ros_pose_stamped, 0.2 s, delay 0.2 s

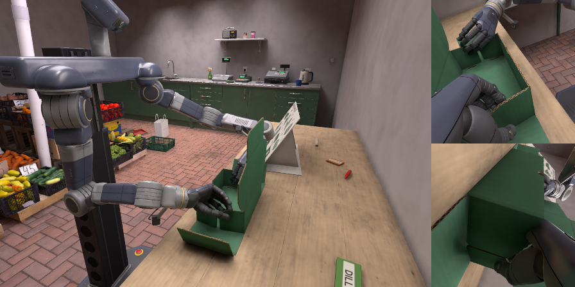R 522 -129 60, 90 -2 -43, 3 100 3, 0, tips 14 41 124, 21 53 125, 3 54 126, -13 46 121, -28 49 110. L 490 128 43, -36 -9 -93, 3 99 -11, 23, tips 15 -28 124, 21 -65 125, 3 -66 125, -13 -66 122, -28 -67 109. Base. Camera 672 -700 503, -29 89 -34, 95 31 1
right_pose: {position: {x: 0.5222, y: -0.1286, z: 0.0600}, orientation: {x: 0.023, y: 0.844, z: 0.005, w: 0.535}}
right_gripper: {position: 0.0000}
right_thumb: {thumb_x: 0.0137, thumb_y: 0.0407, thumb_z: 0.1241}
right_index: {index_x: 0.0207, index_y: 0.0526, index_z: 0.1254}
right_middle: {middle_x: 0.0034, middle_y: 0.0539, middle_z: 0.1257}
right_ring: {ring_x: -0.0128, ring_y: 0.0459, ring_z: 0.1206}
right_little: {little_x: -0.0279, little_y: 0.0489, little_z: 0.1096}
left_pose: {position: {x: 0.4898, y: 0.1277, z: 0.0432}, orientation: {x: -0.026, y: -0.981, z: 0.053, w: 0.184}}
left_gripper: {position: 0.0227}
left_thumb: {thumb_x: 0.0155, thumb_y: -0.0282, thumb_z: 0.1241}
left_index: {index_x: 0.0211, index_y: -0.0654, index_z: 0.1251}
left_middle: {middle_x: 0.0028, middle_y: -0.0665, middle_z: 0.1251}
left_ring: {ring_x: -0.0128, ring_y: -0.0660, ring_z: 0.1216}
left_little: {little_x: -0.0277, little_y: -0.0670, little_z: 0.1092}
base: {forward: 0.0000, left: 0.0000, turn_left: 0.000}

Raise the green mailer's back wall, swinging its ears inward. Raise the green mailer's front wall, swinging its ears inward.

right_pose: {position: {x: 0.5206, y: -0.1267, z: 0.0433}, orientation: {x: 0.016, y: 0.849, z: 0.004, w: 0.528}}
right_thumb: {thumb_x: 0.0188, thumb_y: 0.0686, thumb_z: 0.1104}
right_index: {index_x: 0.0196, index_y: 0.0377, index_z: 0.1185}
right_middle: {middle_x: 0.0044, middle_y: 0.0441, middle_z: 0.1212}
right_ring: {ring_x: -0.0123, ring_y: 0.0465, ring_z: 0.1212}
right_little: {little_x: -0.0277, little_y: 0.0497, little_z: 0.1096}
left_pose: {position: {x: 0.4955, y: 0.1285, z: 0.0851}, orientation: {x: -0.026, y: -0.981, z: 0.053, w: 0.185}}
left_gripper: {position: 0.0231}
left_thumb: {thumb_x: 0.0147, thumb_y: -0.0278, thumb_z: 0.1244}
left_index: {index_x: 0.0212, index_y: -0.0663, index_z: 0.1251}
left_middle: {middle_x: 0.0032, middle_y: -0.0669, middle_z: 0.1250}
left_ring: {ring_x: -0.0128, ring_y: -0.0662, ring_z: 0.1214}
left_little: {little_x: -0.0273, little_y: -0.0685, little_z: 0.1092}
